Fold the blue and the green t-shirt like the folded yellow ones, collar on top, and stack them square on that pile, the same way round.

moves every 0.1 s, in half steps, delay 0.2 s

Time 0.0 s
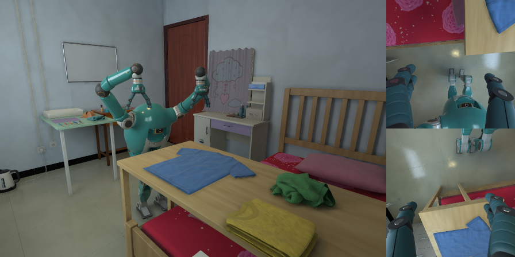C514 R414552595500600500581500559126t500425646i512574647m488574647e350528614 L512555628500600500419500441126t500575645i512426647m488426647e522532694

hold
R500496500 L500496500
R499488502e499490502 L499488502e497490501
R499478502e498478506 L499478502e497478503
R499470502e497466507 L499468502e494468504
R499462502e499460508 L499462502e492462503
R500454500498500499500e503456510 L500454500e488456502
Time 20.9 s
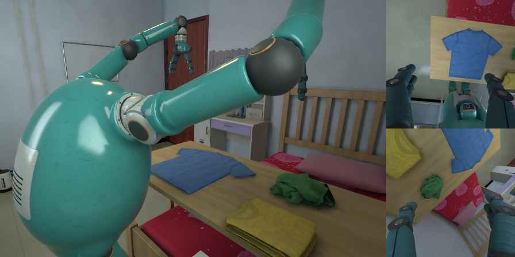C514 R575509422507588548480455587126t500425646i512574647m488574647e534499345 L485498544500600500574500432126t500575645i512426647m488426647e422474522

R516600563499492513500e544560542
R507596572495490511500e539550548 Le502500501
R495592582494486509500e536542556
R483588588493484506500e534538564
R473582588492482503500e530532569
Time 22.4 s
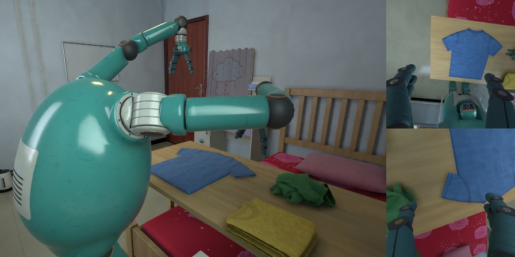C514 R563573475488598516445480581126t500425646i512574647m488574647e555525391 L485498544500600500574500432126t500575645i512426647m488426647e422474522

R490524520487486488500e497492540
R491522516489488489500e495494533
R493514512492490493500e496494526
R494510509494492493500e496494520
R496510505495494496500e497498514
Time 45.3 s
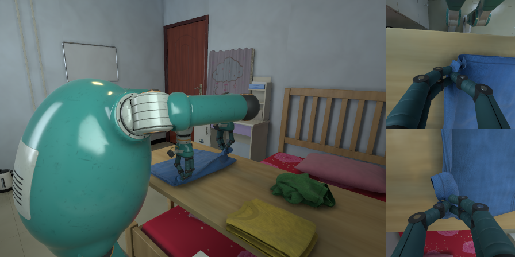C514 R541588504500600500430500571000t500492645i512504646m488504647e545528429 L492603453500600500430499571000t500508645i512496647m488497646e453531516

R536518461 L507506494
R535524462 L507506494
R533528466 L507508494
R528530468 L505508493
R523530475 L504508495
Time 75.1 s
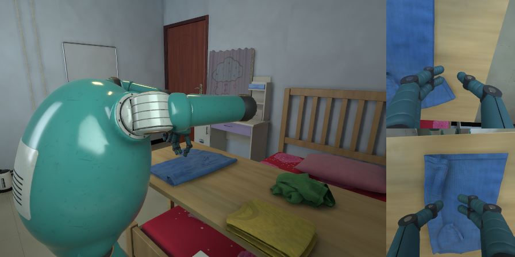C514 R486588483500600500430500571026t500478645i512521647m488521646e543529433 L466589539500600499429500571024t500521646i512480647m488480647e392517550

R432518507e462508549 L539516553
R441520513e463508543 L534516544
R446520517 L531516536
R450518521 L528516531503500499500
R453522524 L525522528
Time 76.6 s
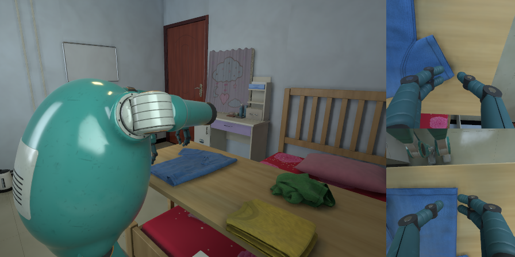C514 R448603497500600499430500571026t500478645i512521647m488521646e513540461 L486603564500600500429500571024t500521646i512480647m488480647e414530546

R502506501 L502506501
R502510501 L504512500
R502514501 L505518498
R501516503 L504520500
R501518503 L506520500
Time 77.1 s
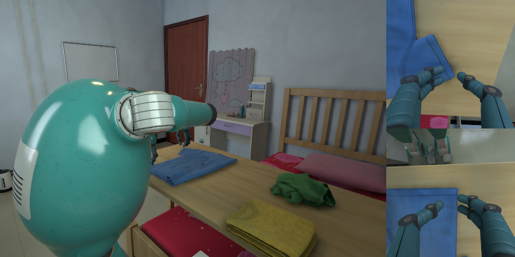C514 R448604497499600499430500571026t500478645i512521647m488521646e513540460 L487605564500600500430500571024t500521646i512480647m488480647e415531546

R502518501501498498500 L506520500e513504495
R502514501 L504518500499502502500
R499512502 L504512500
R500508500 L503510499500500500500
hold
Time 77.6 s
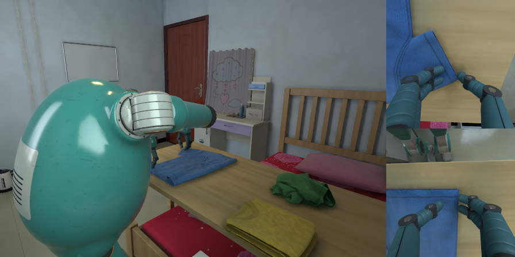C514 R448608498500600500429500571026t500478645i512521647m488521646e512542460 L488609564500600500430500571024t500521646i512480647m488480647e417533545

hold
hold
R500502500
R500504500 L500504500
R500506500 L500506500
R500506500 L500508500
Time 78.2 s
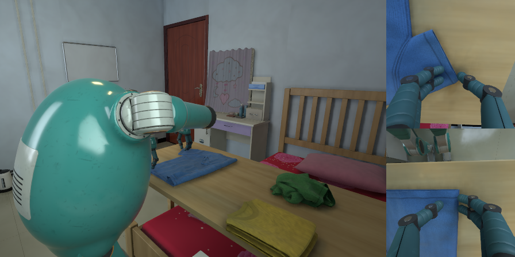C514 R448610498500600500429500571026t500478645i512521647m488521646e512543460 L488611564500600500430500571024t500521646i512480647m488480647e418534544

R499506502 L500508500
R499506502
hold
R502506501 L499508502
hold
Rt500501501
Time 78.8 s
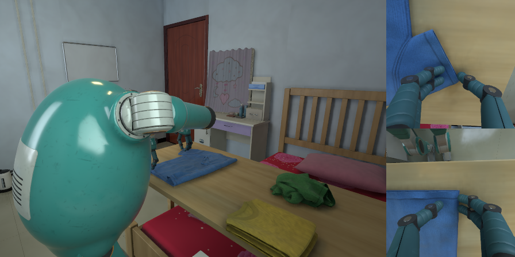C514 R448611498501600500429501571026t500477645i512521647m488521646e512544460 L489611563500600500430500571023t500521646i512481646m488481646e418534544

Li500498501
hold
Lm500498501
Rt500505500i500495500m500495500 L500508500t500495500i500503501m500504501
R503504499 L501506498i500504501
R503504497t500505500i500495500 L503506497t500495500
R503504497t500505500i500495500m500495500 L503508497t500495500i500504500m500505500
R503504497t500505500i500495500m500495500 L503506497t500495500i500504500m500505500
R503506497t500505500i500495500m500495500 L503506497t500495500i500504501
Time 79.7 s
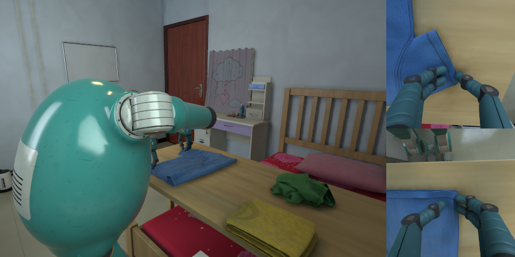C514 R449611497501600499429501571017t500483645i512516647m488516646e512544460 L489611563501600500430501571014t500516646i512485646m488485646e418534544

R503506497t500505500i500495500m500495500 L503506497t500494500i500503501m500504501
R503504497t500504500i500495500m500495500 L503506497t500494500i500503501m500504501
R503504497t500504500i500495500m500495500 Lt500494500i500504501m500504501
R503506499t500504500i500494500m500495500 L500508500t500494499i500504500m500504500
Rt500504500i500494500m500495500 Lt500494499i500504500m500505500
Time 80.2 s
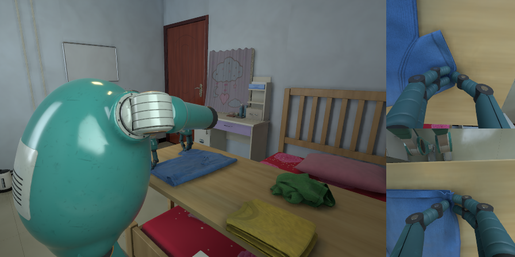C514 R450611496501600500429501571004t500489645i512510647m488510647e514544459 L491611561500600500430500571000t500509646i512492646m488492646e420535544

Rt500499501i500494500m500495500 Lt500494499i500505500m500505500
Rt500499500i500493499m500494499 Lt500498499m500505500
Rm500493499 Lt500497499i500501500m500501500
R500506500t500507497i500494497m500495497 L497508501t500490495i500505497m500506497
Rt500513495i500491495m500491495 Lt500484492i500509495m500510495
Rt500517492i500488493m500489493 Lt500481490i500513494m500513494
Rt500516493
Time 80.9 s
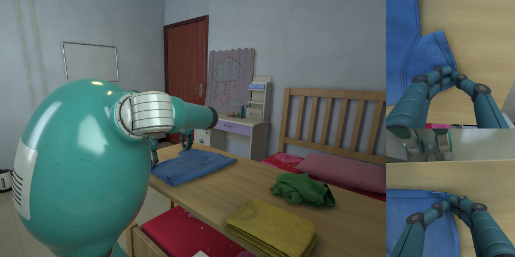C514 R450611496500600500429500571000t500489645i512504648m488504647e514544459 L491611561501600500430500571000t500507647i512494647m488495647e420535544

Rm500489495
hold
R500504500
L497500501
R500500500501502503500 L501490498
R500498500 L504478495
R503498499503500503500 L507470492
R502496496 L507468492
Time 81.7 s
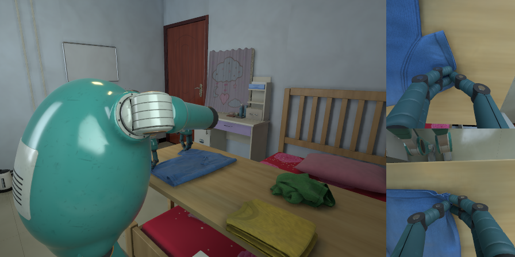C514 R450611496500600500429500571000t500491645i512504647m488504646e514544459 L491611561500600500430500571000t500505646i512495647m488495647e420534544

R502494496501500503500 L509470489
R501494498501500503500 L512470487
R501496498503500503500 L512472487499500502500
R503496499503502503500 L515470485
R503494497503502503500 L516468481
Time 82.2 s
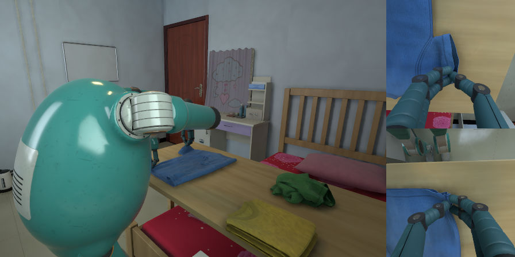C514 R450609496498600502430497571000t500491645i512504647m488504646e516543458 L493602558500600500430500571000t500505646i512495647m488495647e420530544

R503494497505500504500 L521470476
R504494495505498504500 L524470473
R504494495505500504500 L527474472
R504494495505500504500 L527478472
R505494493504500506500 L528482468e526486485
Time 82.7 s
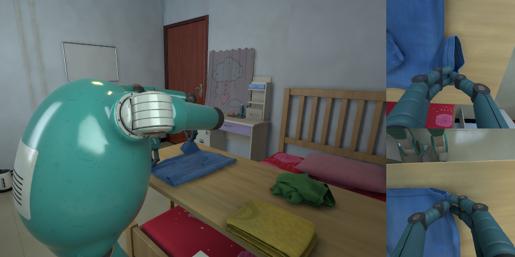C514 R451607495494600506430492571000t500491645i512504647m488504646e520543455 L498593553499600500430500571000t500505646i512495647m488495647e425526542

R506494490506500507500 L529486466e526486483
R509494489508500507500 L532490463
R512492487509500510500 L534490464
R512494487509500510500 L535492462
R509498489510500508500 L533496462
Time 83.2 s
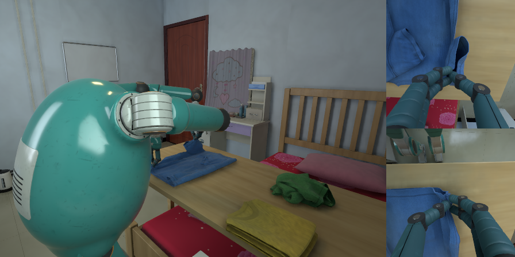C514 R453606493489599512431484570000t500491645i512504647m488504646e525544451 L506588544499600500430499571000t500505646i512495647m488495647e432523537

R509500489509500510500 L533500462
R509500489509500510500 L532504463
R509502489510500508500 L531510465
R509504489510500508500 L531514465
R508504490509500510500 L531516467
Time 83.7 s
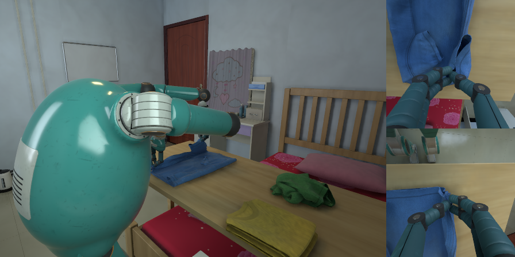C514 R456605490480596520433471568000t500491645i512504647m488504646e533547442 L515587534499600500430499571000t500505646i512495647m488495647e441524530

R507504492509500510500 L531518467
R507504492510500508500 L528518468
R506504491508500507500 L524518473
R505504493506500507500 L521520476
R504506495505500504500 L521524476
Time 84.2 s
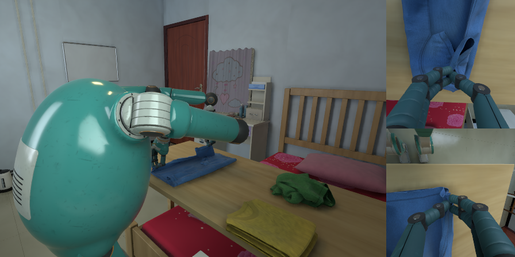C514 R458606488472592529436460565000t500492645i512504647m488504646e539551433 L524591525499600500430499571000t500505646i512495647m488495647e449527521

R504506495505500504500 L520526478
R504506495504500506500 L519526480
R504506495 L516526483
R502506496503500503500 L515526485
R502506496505500504500 L512526486
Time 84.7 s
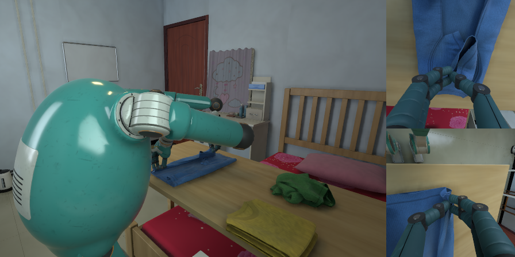C514 R459607486467588533438453563000t500492645i512504647m488504646e541553427 L529598518499600500430499571000t500505646i512495647m488496647e455531513

R503506497 L512524486
R503504499504500502500 L511518489
hold
hold
hold
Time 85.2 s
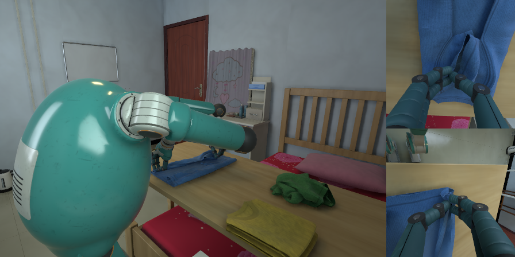C514 R460608486465586536439450562000t500492645i512504647m488504646e543555424 L533604515499600500430500571000t500505646i512495647m488496647e460536504

hold
hold
R501500498 L503502497503500497500
R502500496 L506506491504500495500
R504500495498500499500 L509508489505500493500
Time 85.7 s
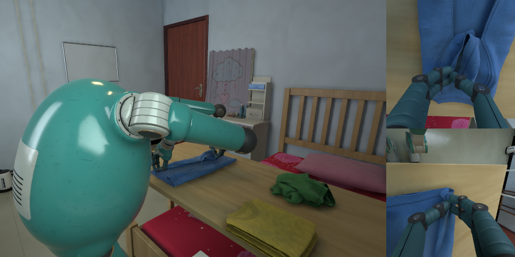C514 R460608486465586536440449562000t500492645i512504647m488504646e543556423 L533604514500600500430499571000t500505646i512495647m488496647e460536503

R505500493 L510508487507500492500e494492515
R505500493 L510506487508500490500
R504500495 L510506487506498491500
R504500495 L510506487505500493500
L507506488505500493500
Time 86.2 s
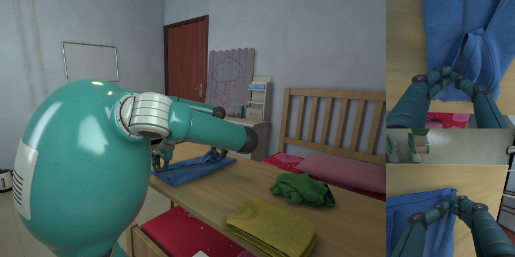C514 R461608484465587536439450562000t500492645i512504647m488504646e543555422 L535606512506600506430500571000t500505646i512495647m488496647e458535508

R501500498 L505504493
hold
L500500500
hold
Ri500488494 Li500512494
R501498498t500508496i500494496m500495497 Lt500491494i500505496m500506496
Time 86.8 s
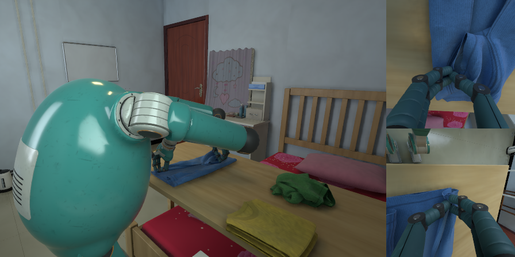C514 R461608484465587536439450562000t500492645i512504647m488504646e544555421 L537607509510599509429500571000t500505646i512495647m488496647e458535508

Rt500496499i500507499m500507499 L503498499t500505498i500494499m500494499
R501498498t500488500i500515499m500515500 L503498497t500515500i500486500m500485500
R501496498t500486501i500516500m500516501 L503498497t500516501i500485501m500484501
Rt500489501m500512501 L503500497t500514501m500487501
R502498501t500496501i500506501 L503500497t500506500i500495500m500494500
R503498499t500499500i500501500 L502500496t500501500
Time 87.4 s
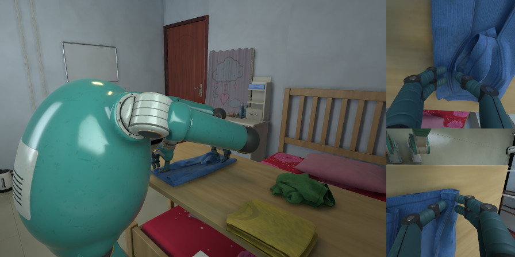C514 R461607483465587536439450562019t500481645i512517646m488517647e544554421 L538607509510599509429500571018t500518646i512483646m488483647e458535508

R503496499 L502498496
L503498497
R501498498 Lm500501500
hold
hold
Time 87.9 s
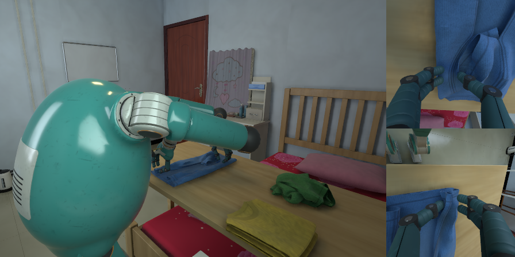C514 R462607483465587536439450562025t500479645i512520646m488520647e544554421 L538606508510599509430500571024t500521646i512480646m488479646e459535506

L500500500
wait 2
R503498497493500495500t500499500i500501500m500501500 L503500499t500502500i500498500m500498500
R505498493489500491500 L504500495
R507498492487498488500 L505498493502500501500
R508498490487498488500i500501500 L505500493
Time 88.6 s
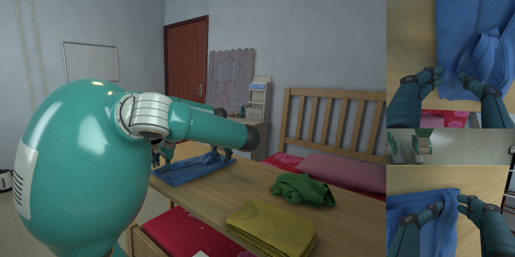C514 R462606482467589533438453563025t500478645i512520646m488521647e544553422 L539606508510599509429500571025t500522646i512480646m488480646e459535506

R509498489486500486500 L507500494
R509498489485500485500 L506498496
R511498489483500484500 L505498493
R513498488483500482500 L505496493500502500500
R515500485483500482500 L505494493
